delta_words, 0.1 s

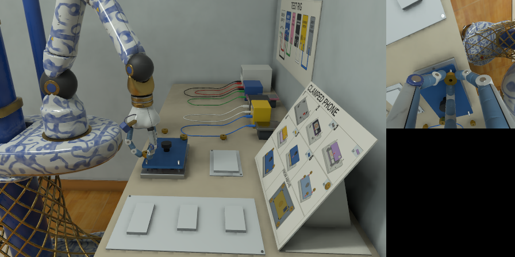R -142 427 850, 0 100 1, -59 -1 81, 20, tips 0 -19 146, 15 9 146, -15 9 146. Base. Camera 505, 0 38 92, 100 1 0

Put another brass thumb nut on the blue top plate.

R down 4 near 1 close 15t500508497i491494495m509495495 B500500500
